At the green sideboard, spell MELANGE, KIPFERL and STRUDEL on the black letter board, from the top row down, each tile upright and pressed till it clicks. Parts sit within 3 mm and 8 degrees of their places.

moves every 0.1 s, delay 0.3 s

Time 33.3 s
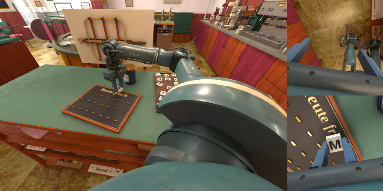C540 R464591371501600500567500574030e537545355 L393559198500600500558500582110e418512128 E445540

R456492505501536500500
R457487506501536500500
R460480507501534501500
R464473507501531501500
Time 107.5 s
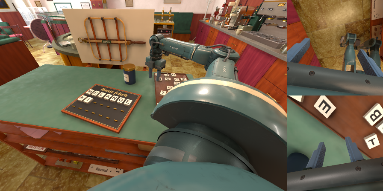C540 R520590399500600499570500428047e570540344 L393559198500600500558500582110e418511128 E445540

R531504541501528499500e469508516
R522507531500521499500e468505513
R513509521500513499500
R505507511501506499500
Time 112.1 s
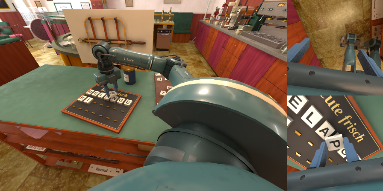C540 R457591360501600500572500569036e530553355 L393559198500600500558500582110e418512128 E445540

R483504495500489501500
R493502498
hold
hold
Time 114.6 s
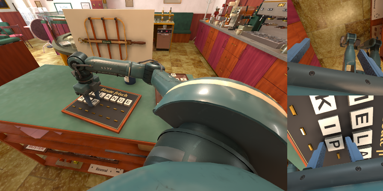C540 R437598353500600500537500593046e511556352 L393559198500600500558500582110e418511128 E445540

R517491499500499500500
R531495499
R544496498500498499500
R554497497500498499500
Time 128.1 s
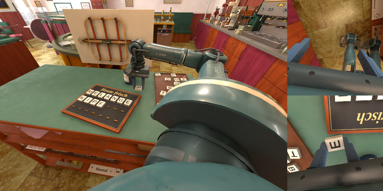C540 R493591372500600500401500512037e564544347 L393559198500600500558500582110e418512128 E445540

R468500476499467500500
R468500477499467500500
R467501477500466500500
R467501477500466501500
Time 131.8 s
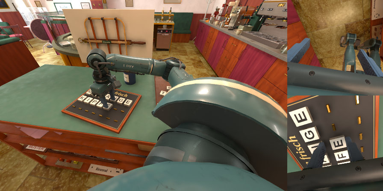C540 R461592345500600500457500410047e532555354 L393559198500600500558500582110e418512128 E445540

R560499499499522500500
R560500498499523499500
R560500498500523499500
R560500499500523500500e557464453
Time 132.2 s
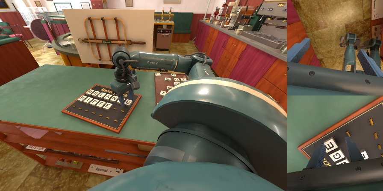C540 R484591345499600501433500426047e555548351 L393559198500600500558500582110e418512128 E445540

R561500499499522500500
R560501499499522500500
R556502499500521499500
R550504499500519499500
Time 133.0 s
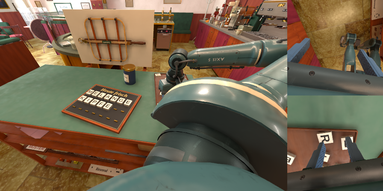C540 R534593343500600500402500481047e597521309 L393559198500600500558500582110e418512128 E445540

R501500501500500499500
R500500500
hold
R499501500
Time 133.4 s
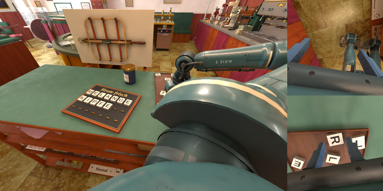C540 R538594343500600500401500487047e599520303 L393559198500600500558500582110e418512128 E445540

R499507501
R499513501
R500514501
R500512500
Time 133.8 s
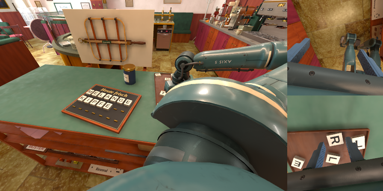C540 R538595343500600500401500487047e599520304 L393559198500600500558500582110e418512128 E445540

R500508500
R500504500500500500480
hold
hold
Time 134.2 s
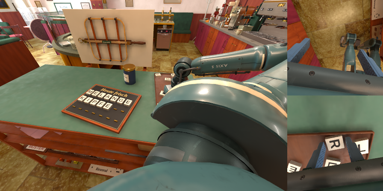C540 R538600343500600500401500487047e598521306 L393559198500600500558500582110e418512128 E445540

hold
R500499500
R500492500
R499484500
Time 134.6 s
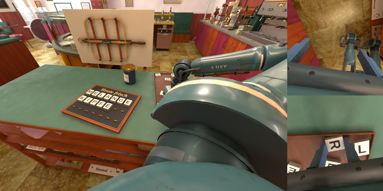C540 R538601343500600500401500487037e598521306 L393559198500600500558500582110e418512128 E445540

R495483500500504500500
R489486500500509500500
R481488499500516500500
R472490499500523500500e491509525
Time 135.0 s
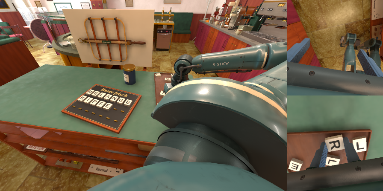C540 R538598344500600500401500487037e598520305 L393559198500600500558500582110e418512128 E445540

R466494499500528500500
R462497499500531500500
R460498499500533500500
R459499499500534500500
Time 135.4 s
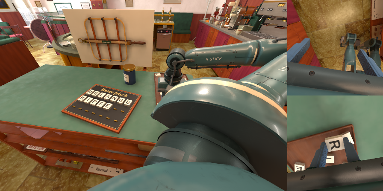C540 R528592343500600500401500516037e596522312 L393559198500600500558500582110e418512128 E445540

R460500499500534500500
R460500499500534500500
R460500499501534500500
R460501499501534500500
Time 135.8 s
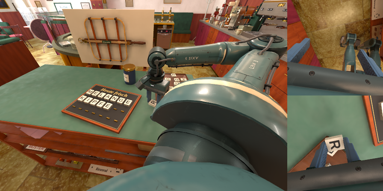C540 R510591343500600500420500561037e586528329 L393559198500600500558500582110e418512128 E445540

R460500498500534500500
R460500498500534500500
R460500499501534500500e456523517
R460501499501533500500e455518513
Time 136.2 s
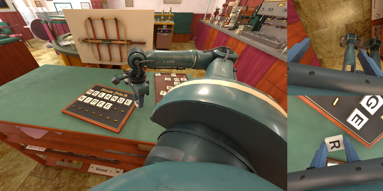C540 R493591342500600500460500592037e570541344 L393559198500600500558500582110e418512128 E445540

R462502499500531500500e460515510
R467504499500528500500
R475505499501521501500
R484506499501514501500
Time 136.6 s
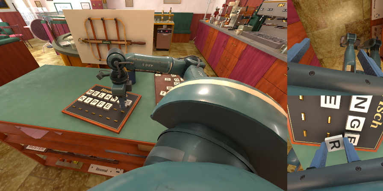C540 R475592342500600500509500600037e550552352 L393559198500600500558500582110e418512128 E445540

R493505500500507500500
hold
hold
hold
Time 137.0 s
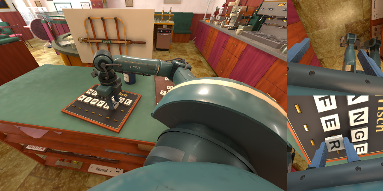C540 R465593342500600500537500593037e538555354 L393558198500600500558500582110e418511128 E445540

R501505500
R501510500500499500500
R501510499
R500508500
R500511500
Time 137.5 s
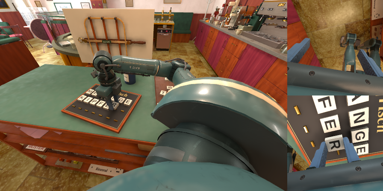C540 R466594342500600500537500593037e538556354 L393558198500600500558500582110e418511128 E445540

R500514500
R500517500
R500522500
R501522500
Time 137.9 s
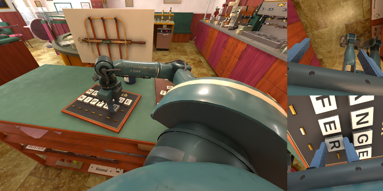C539 R466598342500600500536500593037e539557354 L393559198500600500558500582110e418511128 E445540

R501522500
hold
hold
R500511500
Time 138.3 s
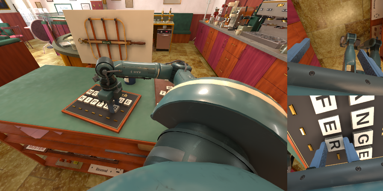C539 R465598342499600501536500593037e539557354 L393559198500600500558500582110e418512129 E445540

R500503500499500499510
R500501500
R500499500
hold
R500498500
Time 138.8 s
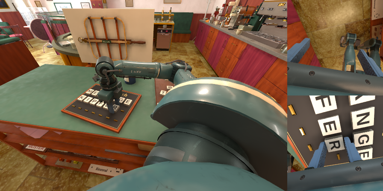C540 R466598342499600500536500593046e539557353 L393558198500600500558500582110e419511128 E445540

R500491501
R501484501500499500500
R506485501500496500500
R515490503500491500500
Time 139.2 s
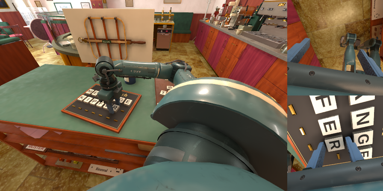C540 R466598342500600500536500593047e539557353 L393558198500600500558500582110e419511128 E445540

R527493507500484500500
R538495510500477500500
R547496512500471500500
R553497513500467500500
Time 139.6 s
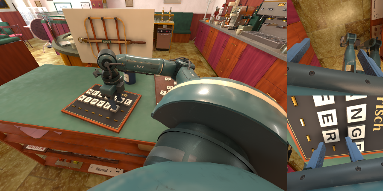C540 R470592343500600500527500596047e542554354 L393558198500600500558500582110e419511128 E445540

R555499513500466500500
R555500513500465500500
R555500514500465500500
R555500514499466500500
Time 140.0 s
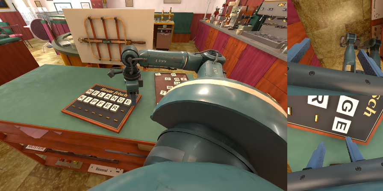C540 R488590347500600500489500599047e563545347 L393558198500600500558500582110e418511128 E445540

R555500514500466500500
R555501514500466500500
R552502513500467500500e522487464
R546504512500470499500
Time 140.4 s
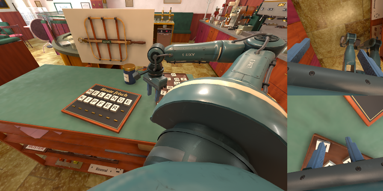C540 R516590354499600500436500577047e584528330 L393558198500600500558500582110e418511128 E445540

R534507509500478499500
R522509505500486500500
R510506503501493500500
hold
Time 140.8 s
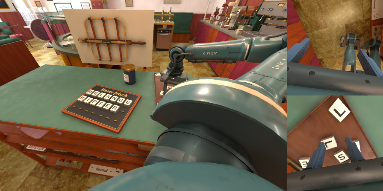C540 R537592359500600500409500541047e594521314 L393559198500600500558500582110e418512128 E445540

R500500500
hold
R500501500
R500507499
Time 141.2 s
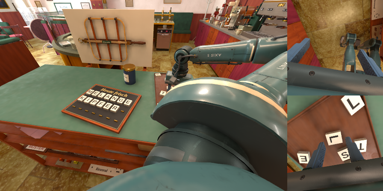C540 R541594360500600500405500532047e596521311 L393559198500600500558500582110e418512128 E445540

R500514498
R500515499
R501512500
R501507500
R500504500500500500480
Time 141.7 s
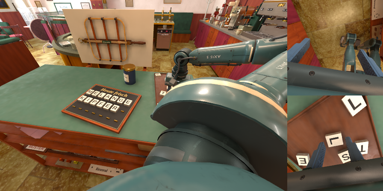C540 R541597359500600500405500532047e596521312 L393559198500600500558500582110e418512128 E445540

hold
hold
hold
R500498500
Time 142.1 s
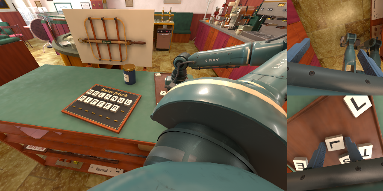C540 R541601359500600500405500532041e595521313 L393559198500600500558500582110e418512128 E445540

R500492500
R499485499500501500500
R494483498500505500500
R487485496500509500500
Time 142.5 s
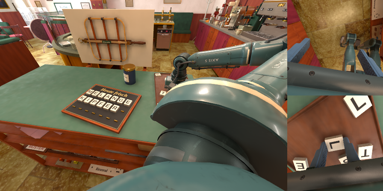C540 R542601359500600500405500532037e595521313 L393559198500600500558500582110e418512128 E445540

R476488492499516500500e496505511
R467490489499523500500
R459493487500529500500
R454496485500533500500
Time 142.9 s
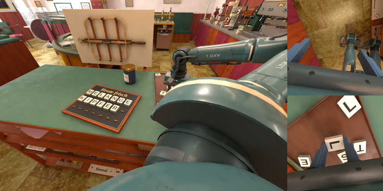C540 R539594358500600501408500539037e595520312 L393559198500600500558500582110e418512128 E445540

R452499484500534500500
R451500484500534500500
R451500484500535500500
R452500484500535500500
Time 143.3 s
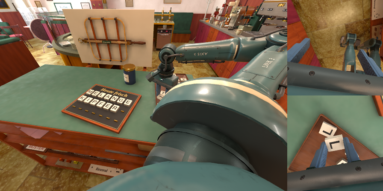C540 R524591354500600500427500568037e589524323 L393559198500600500558500582110e418512128 E445540

R452500484500535500500
R452501484500535500500
R455503485500533500500e449533523
R459504487500529500500e452526516
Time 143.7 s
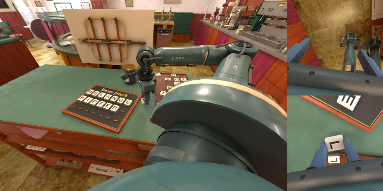C540 R500591346500600500476500597037e575536340 L393559198500600500558500582110e418512128 E445540

R470506490500521500500e466516510
R481507493500514500500e479510505
R491504497
R497501499500502500500
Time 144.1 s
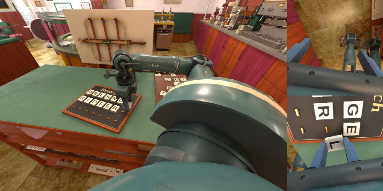C540 R480592340500600500524500597037e553552351 L393559198500600500558500582110e418512128 E445540

R500501500
hold
hold
hold
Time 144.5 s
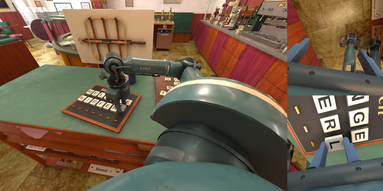C540 R475594338500600500537500593037e547554352 L393559198500600500558500582110e418512128 E445540

R501505500
R501510499
R501510499
R500508500
R500510500
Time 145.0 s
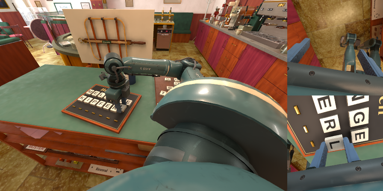C540 R475595338500600500537500593037e547554352 L393559198500600500558500582110e418512128 E445540

R500514500
R500516500
R500521500
hold
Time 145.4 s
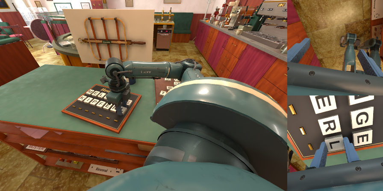C539 R475599338500600500537500593037e548555352 L393559198500600500558500582110e418512128 E445540

R501521501
hold
hold
R500511501
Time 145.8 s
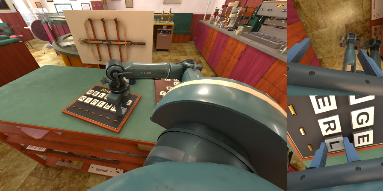C539 R475599339500600501537500593037e548555353 L393559198500600500558500582110e418512129 E445540

R500503501499499499510
R500501501
R500500501500500500500
hold
R500498500
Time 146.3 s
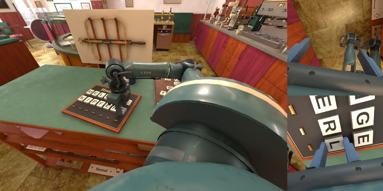C539 R475599338500600500536500593037e548555352 L393559198500600500558500582110e418512128 E445540

R500492500
R501485500
R507485503500499500500
R515489509500498500500
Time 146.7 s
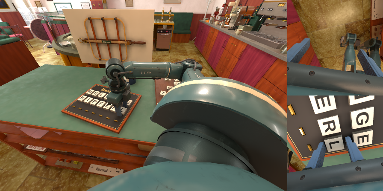C540 R475599338500600500537500593047e548555352 L393559198500600500558500582110e418511128 E445540

R528492516500497500500
R540495522500495500500
R549496527500494500500
R555497530499494500500
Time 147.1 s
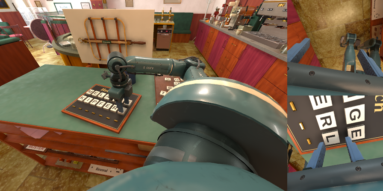C540 R479593340500600500535500594047e552552351 L393559198500600500558500582110e418512128 E445540

R557499532499494500500
R558500532500493500500e539465462
R558500532501493500500e531473464
R557500532501493500500e522478469
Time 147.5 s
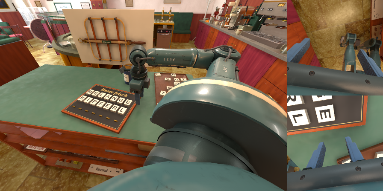C540 R499591351500600500527500596047e574537341 L393559198500600500558500582110e418512128 E445540

R553503530500493500500e516484475
R548505527500494500500e511492482
R536507520500496499500
R523508513500497499500
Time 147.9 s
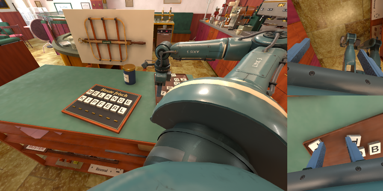C540 R524591365499600500517500598047e588524325 L393559198500600500558500582110e418512128 E445540

R511506506
hold
hold
hold
